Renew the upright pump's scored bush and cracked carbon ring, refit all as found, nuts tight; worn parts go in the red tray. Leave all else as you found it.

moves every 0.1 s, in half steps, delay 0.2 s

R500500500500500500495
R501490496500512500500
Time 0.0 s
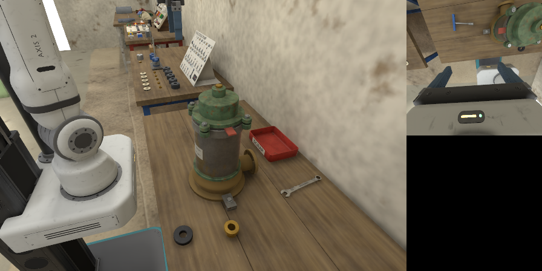C536 R482535431501600500527500404110e424476359

R503474490500530500483
R510460470500556500500
R520458445500580500484
R528470423500594500500
R531488413499602502484
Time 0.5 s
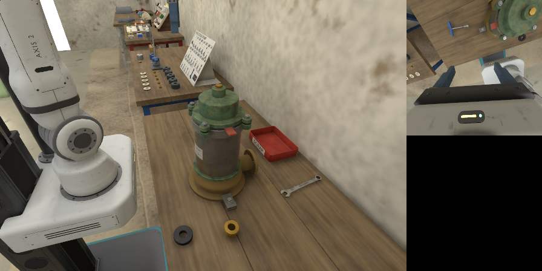C536 R484529426501600500498500400089e423476357

R531514413499604502500
R528538418500604500484
R525560428498604499500
R521574440497606500484
R517586455497606500500
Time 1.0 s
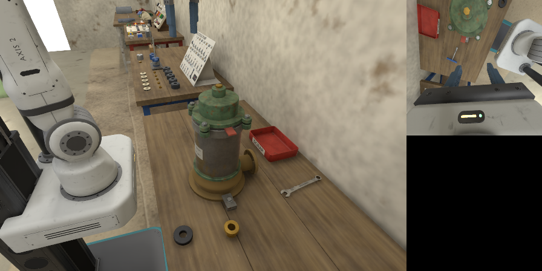C536 R491532405500600500419500441056e416476352

R511592466500604500485
R505592476498602499500
R504592485498602499491
R502582491498588499500
R501566496500566500500
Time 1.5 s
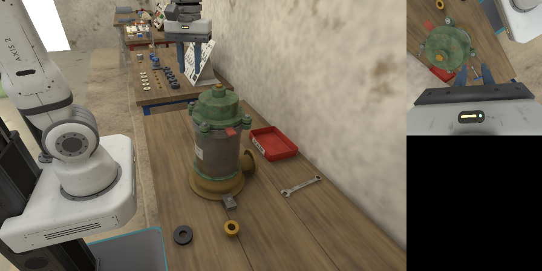C536 R495555395500600500405500531028e414476353

R500548497500540500500
R500536500
R500522500500504500500
hold
hold
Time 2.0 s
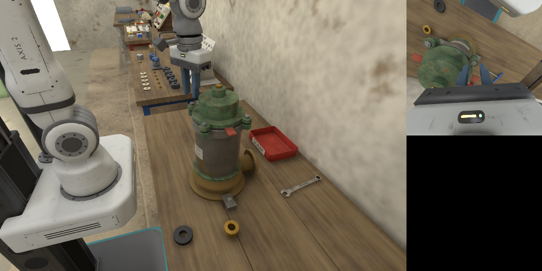C536 R495570394500600500426500567026e418476355

hold
hold
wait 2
R501514498
R501526498
R500530500
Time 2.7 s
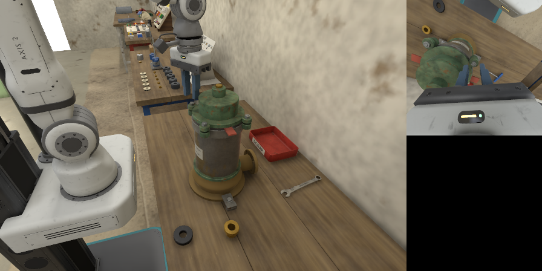C536 R495570394500600500426500568026e419476355

R500526500
R500516500
hold
hold
R498500499501500498474
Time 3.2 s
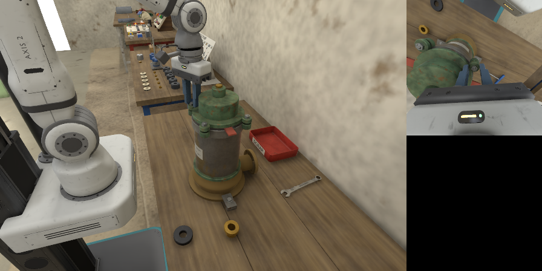C536 R496576394499600500426500568026e422476357

hold
hold
hold
hold
hold
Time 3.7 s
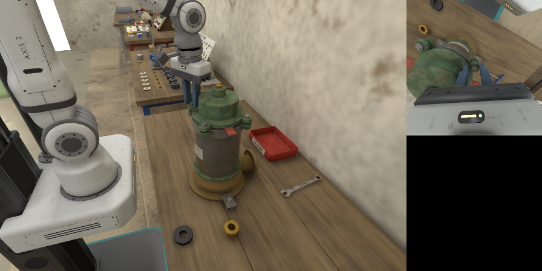C536 R495576394500600501426500568026e421476357

hold
hold
hold
hold
R502498501500450500500
R502498501500402500500
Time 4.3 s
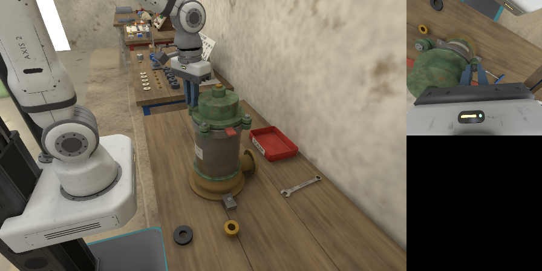C536 R495576394500600501426500568014e421476357

R502498501500380500500
R500498500501378498500
R500498500501376498500
R500498500501376498500
R499498502501378498500
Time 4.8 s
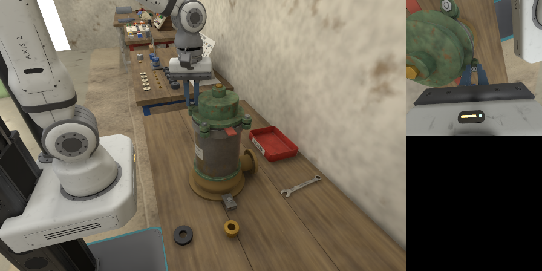C536 R495576394500600500401500485014e421476357

R499498502501378498500
R499498502500378500500
R497498500500376500500
R498498499500376500500
R498498499500378500500
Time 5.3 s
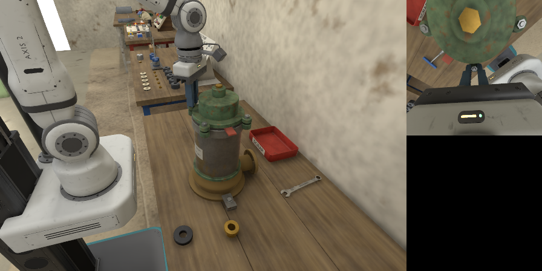C536 R496576394500600500469500405014e421476357

R498498499500378500500
R498498499500378500500
R498498499500378500500
R498498499500378500500
R500498497501376498500
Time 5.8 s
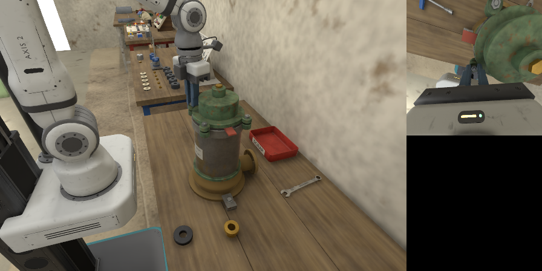C536 R496576394500600500571500430014e421476357

R500498497501376498500
R500498497500378500500
R500498497500378500500
R500498497500378500500
R500498497500378497500
